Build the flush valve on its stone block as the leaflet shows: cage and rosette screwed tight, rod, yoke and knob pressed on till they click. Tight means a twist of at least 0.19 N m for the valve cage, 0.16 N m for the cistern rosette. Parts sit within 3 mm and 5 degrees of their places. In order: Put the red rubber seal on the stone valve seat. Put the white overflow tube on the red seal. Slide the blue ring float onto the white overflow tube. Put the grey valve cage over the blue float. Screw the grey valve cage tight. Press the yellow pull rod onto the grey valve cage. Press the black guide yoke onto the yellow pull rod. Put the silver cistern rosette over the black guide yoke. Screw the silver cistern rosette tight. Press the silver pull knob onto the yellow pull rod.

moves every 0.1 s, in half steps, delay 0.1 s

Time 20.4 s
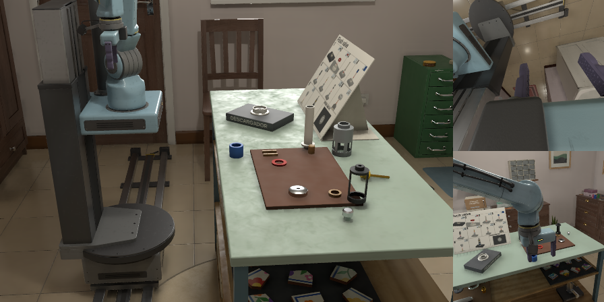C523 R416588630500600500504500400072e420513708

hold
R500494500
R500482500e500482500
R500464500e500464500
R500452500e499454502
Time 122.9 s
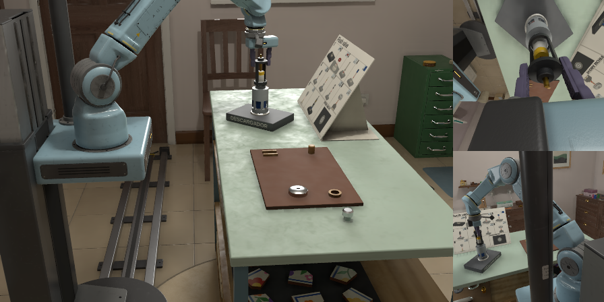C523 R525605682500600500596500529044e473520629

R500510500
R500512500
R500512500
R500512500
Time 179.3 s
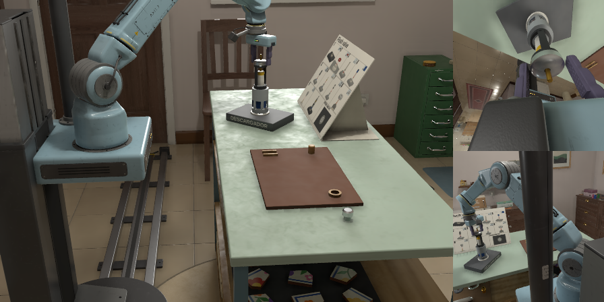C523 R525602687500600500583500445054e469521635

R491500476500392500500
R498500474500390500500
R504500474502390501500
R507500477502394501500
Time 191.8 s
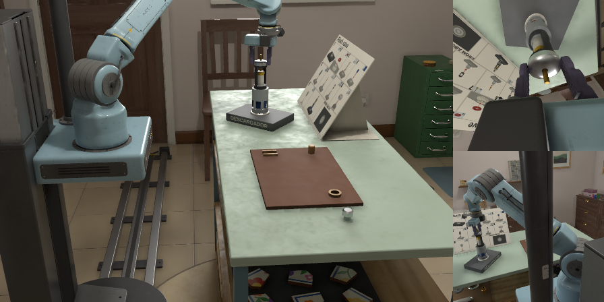C523 R536603681500600500406500535047e461530654

hold
hold
hold
hold
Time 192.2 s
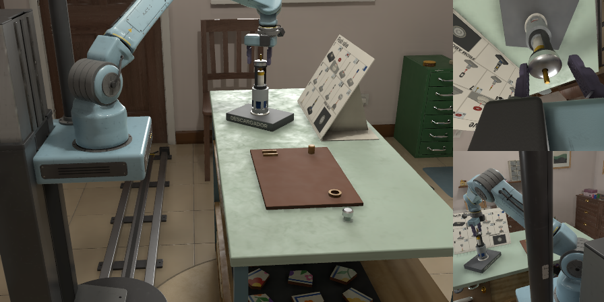C523 R536602681500600500407500536058e461530654

hold
R503488499
R505472497
R505456497
R503450499
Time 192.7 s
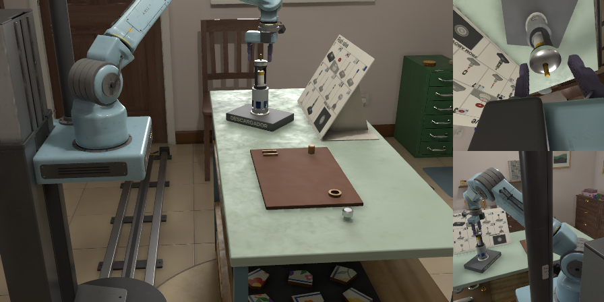C523 R536597680500600500407500536058e461529653

R501460496500498500500
R501474490500494500500
R506488466500484500500
R510498442500472500500e504480474
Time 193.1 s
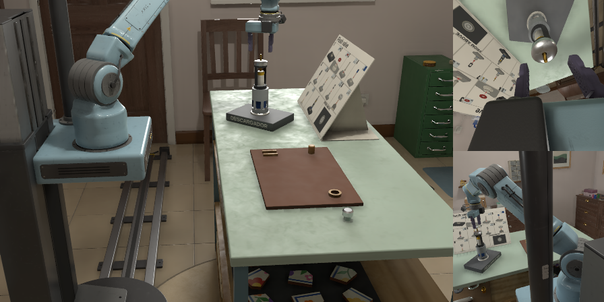C523 R537591677500600500405500530058e461526649

R515506419500460500500
R518512403500452500500
R521516393500448500500
R519518393500448500500
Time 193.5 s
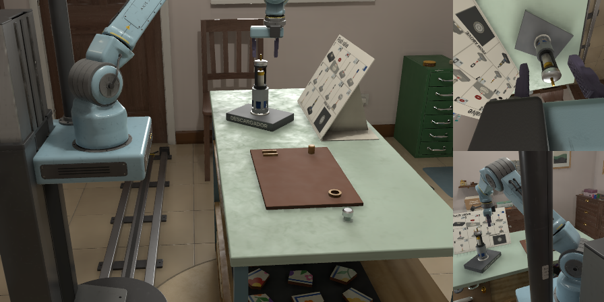C523 R541593657500600501400500496058e464520639

R517518398500450500500
R520518395500448500500
R520520395500448500500
R520520395498448499500
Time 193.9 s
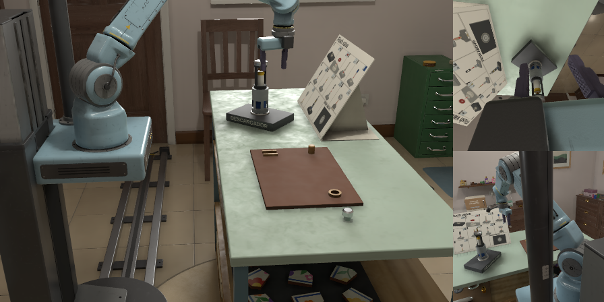C523 R545597635500600501409501459058e469516626

R518522395498448499500
R517522397500450500500
R518522395500450500500
R519520397500450500500
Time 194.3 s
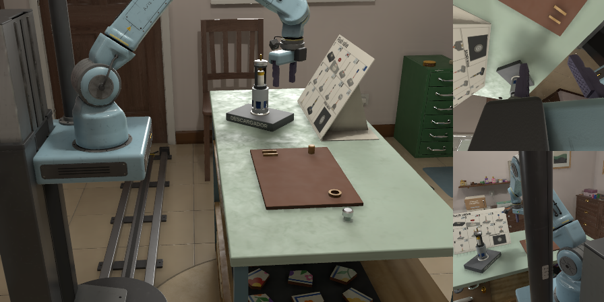C523 R549602612500600500431501427058e475516613

R519522399500450500500
R521524393500448500500
R518522395500448500500
R519522397500448500500
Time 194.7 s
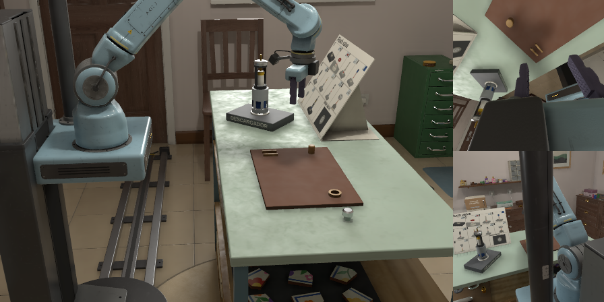C523 R553607589500600500464500407058e481518599

R519522397500448500500
R518524395500450500500
R517524397501450498500
R519526397501450498500
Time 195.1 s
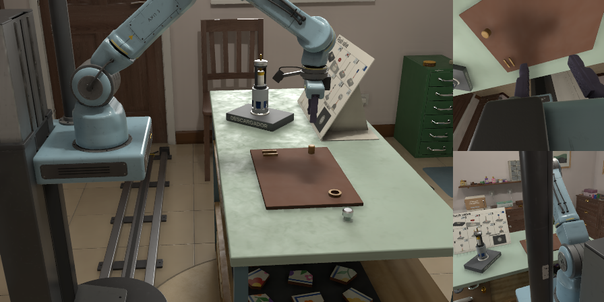C523 R557612567500600500501500400058e487524583

R519530397500450500500
R519530397498450499500
R519530399499450497500
R516534400501450498500
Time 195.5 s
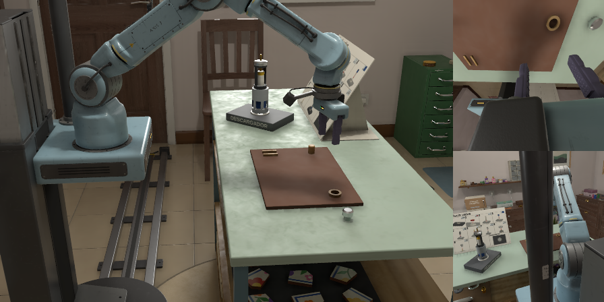C523 R561618545500600500538500408058e491533568

R518538401501452498500
R520542403501454498500
R516548407500454500500
R513554416500458500500
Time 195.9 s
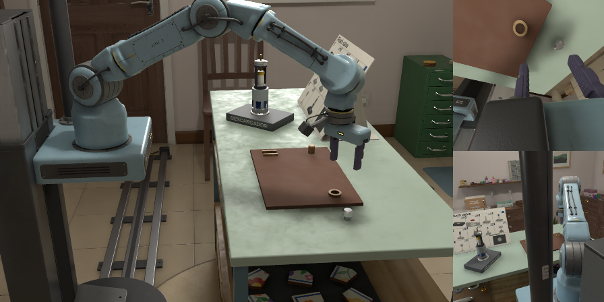C523 R565628523499600500569500427058e495547553

R511554437501468498500
R509552457499480497500
R505540478498490499500
R502528492500496500500
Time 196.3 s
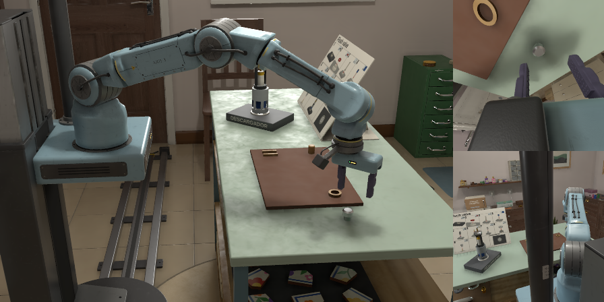C523 R567638513500600500580500440058e497560546

R501514498
hold
hold
hold
hold
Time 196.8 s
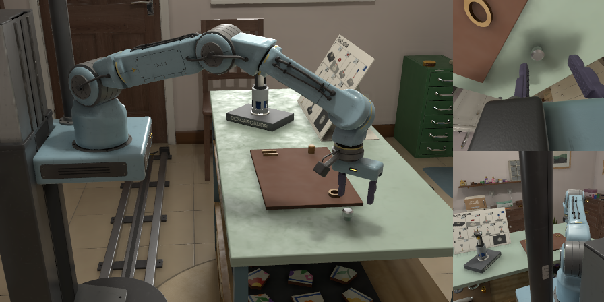C523 R567640513500600500580500441058e497561545

R495516494500500500482
R492534491
R494548492
R501546498
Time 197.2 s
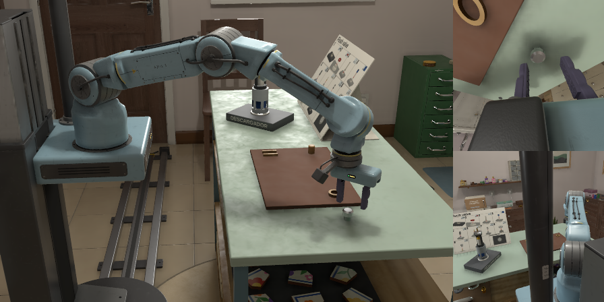C523 R566646512500600500580500441040e498564544

R503536499
R505522497
hold
hold
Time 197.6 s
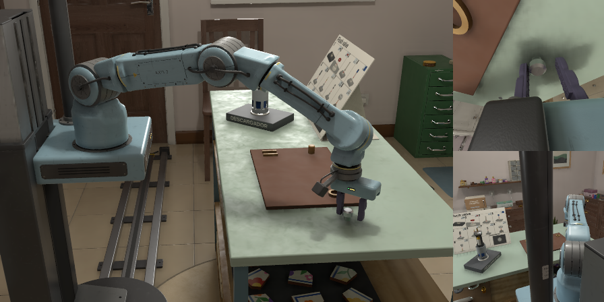C523 R566652511500600500580500441040e499569543

R500500500
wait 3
R500500500500500500476
hold
hold
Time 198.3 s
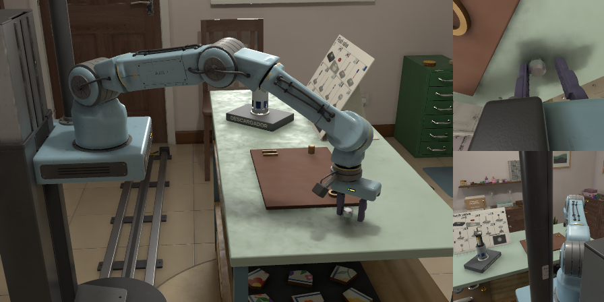C523 R566652511500600500580500441032e499569543

hold
hold
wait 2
R500500500500500500490
hold
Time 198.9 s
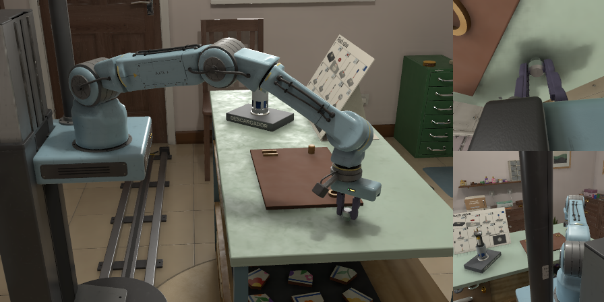C523 R566652511500600500580500441023e499569543

hold
hold
hold
R500478500
R499454504
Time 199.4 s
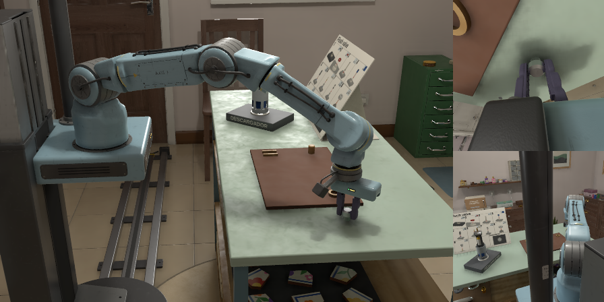C523 R566652511500600500580500441023e498568543

R495432524498496499500
R490422545500492500500
R485424569500490500500
R480434584499488502500
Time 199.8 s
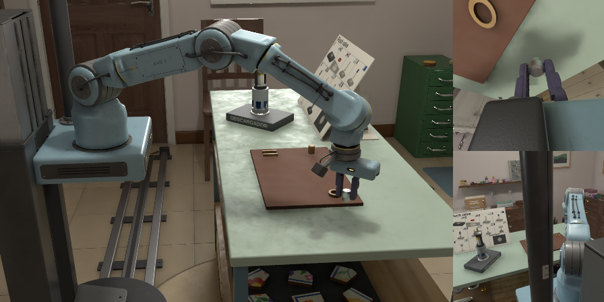C523 R565637518500600500583499444023e495551549

R479444596499484502500
R478450598500484500500
R477454600502484501500
R478458604502484501500
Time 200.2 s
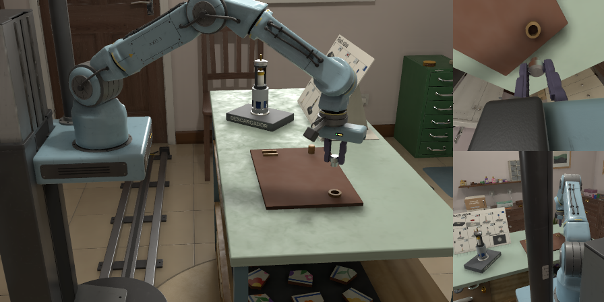C523 R560625538500600499588499453023e490535560

R478464604500484500500
R476466604499484502500
R476468606499484502500
R476470604500484500500e478460556
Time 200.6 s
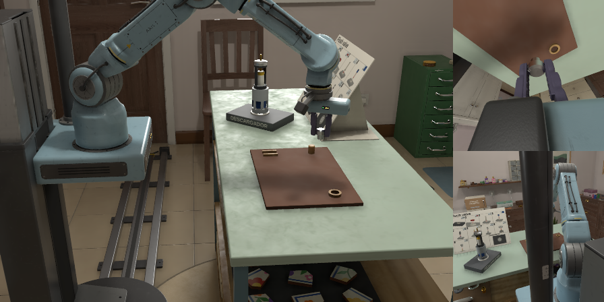C523 R555617561500600499593500464023e485524571

R476470606502484501500e476464556
R476472606502484501500
R475474607500482500500
R476474606500482500500
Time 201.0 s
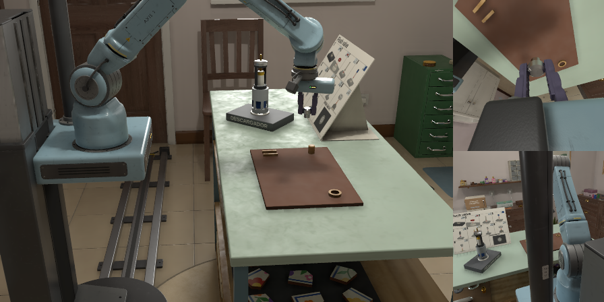C523 R550611584500600500597500476023e480517582

R478472606500484500500
R476474606499484502500
R476474606499484502500
R476474606500484500500
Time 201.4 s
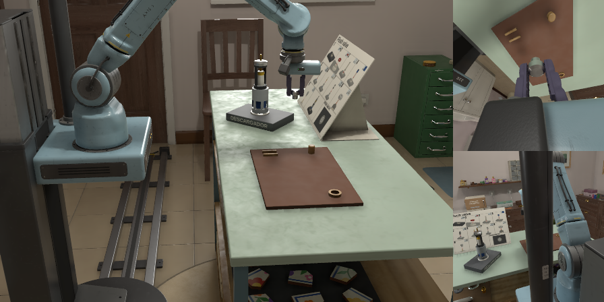C523 R545605607500600500599500488023e476513592

R478474606500484500500
R475476607500482500500
R476476606502482501500
R476474604502484501500
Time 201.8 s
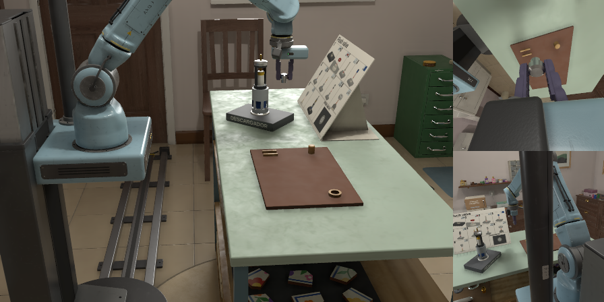C523 R539600630500600500600500501023e473512602

R478476604500484500500
R476476610500484500500
R474476609500484500500
R476478606500484500500
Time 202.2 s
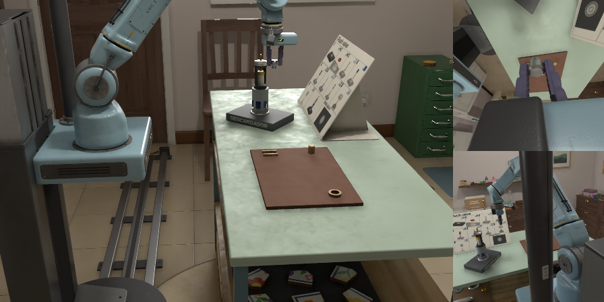C523 R534594653500600500599500513023e472513612

R477480602500484500500
R479482596500484500500
R481486580500488500500
R487492563500490500500
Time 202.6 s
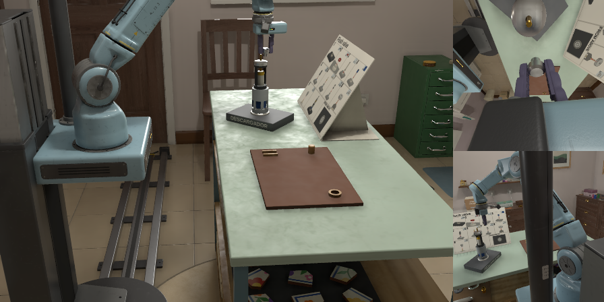C523 R529590675500600500597500525023e472517623

R493500537
R496504520502498501500
hold
R499502502
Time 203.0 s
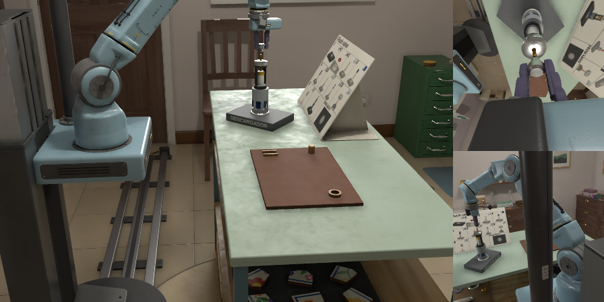C523 R528590682500600500596500528023e473519626

hold
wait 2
R500506500
R500512500
R500510500
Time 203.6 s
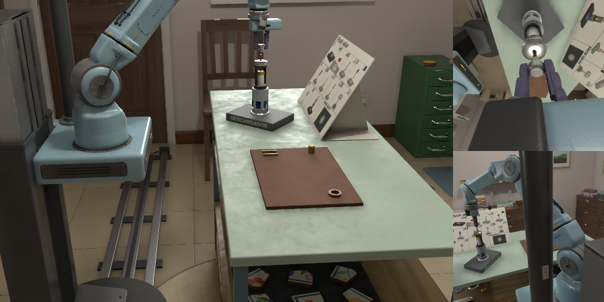C523 R528591682500600500596500528023e473519626

hold
hold
hold
R500502500
R498504499498498499500
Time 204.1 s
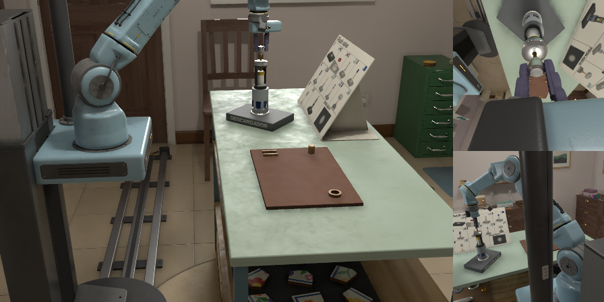C523 R528592682500600500596500528023e473519626

R498506499
R500508500
R500508500
R500510500
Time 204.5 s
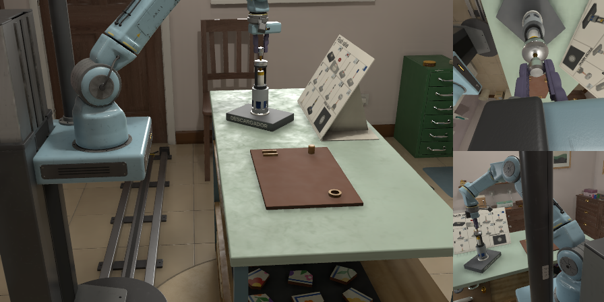C523 R527593682500600499596500529023e473520626

R500508500
R500510500
R500510500
R500500500
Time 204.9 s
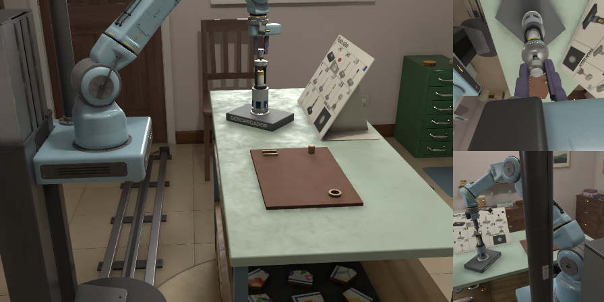C523 R527594682501600500596500529023e473520626

hold
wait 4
R500504500
R500508500
R500512500
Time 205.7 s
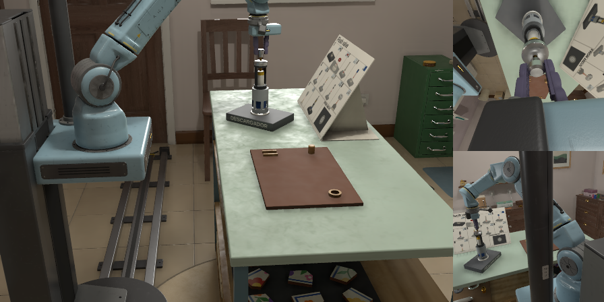C523 R528594682500600500596500529023e473520626

R500516500
hold
R500516500499500502500
hold
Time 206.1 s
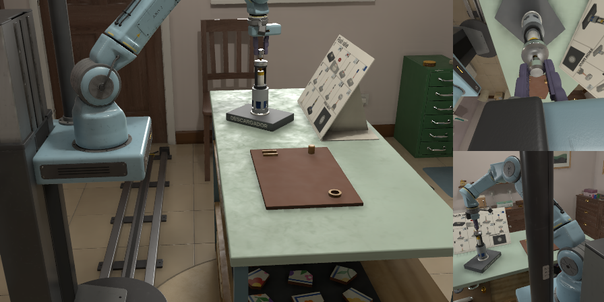C523 R528595682501600500596499529023e473520626

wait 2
R499510502
R499506502
R500504500
R500500500
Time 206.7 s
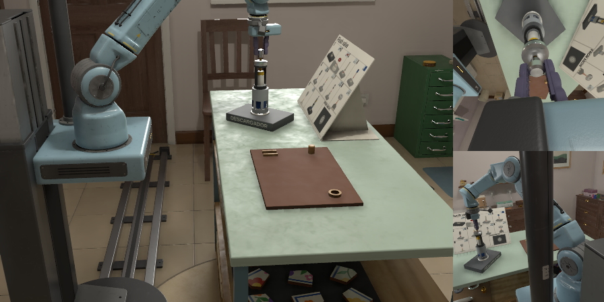C523 R528594682500600500596500529023e473520626

hold
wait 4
R500500500500500500515
hold
hold
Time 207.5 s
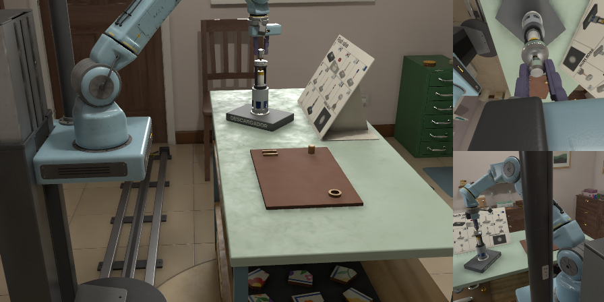C523 R528594682500600500596500529038e473520626

hold
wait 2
R496490499
R494474498
R494454498
